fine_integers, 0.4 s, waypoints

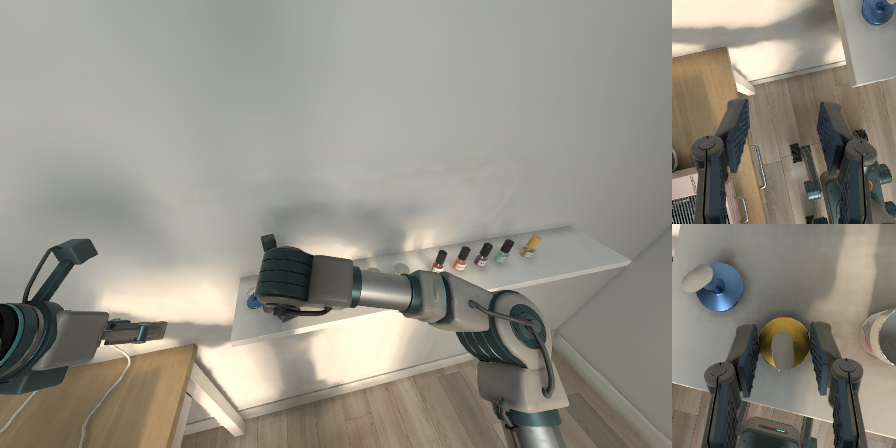R 565 38 1032, 48 14 -86, 28 -96 -1, 36. L 494 242 1118, 51 -14 -85, -25 -97 1, 49. Base. Head -12 36. Camera 257 -16 1450, 79 -17 -59, -21 -98 0
56530,3828,103177,-29310,-4087,-7922,3644,49419,24197,111760,29270,-3597,8286,4860,0,0,0,-2094,6282

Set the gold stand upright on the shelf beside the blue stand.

56516,3831,102257,-29317,-4091,-7924,11,49415,24186,111764,29271,-3601,8303,4860,-7,-14,0,-2097,6284
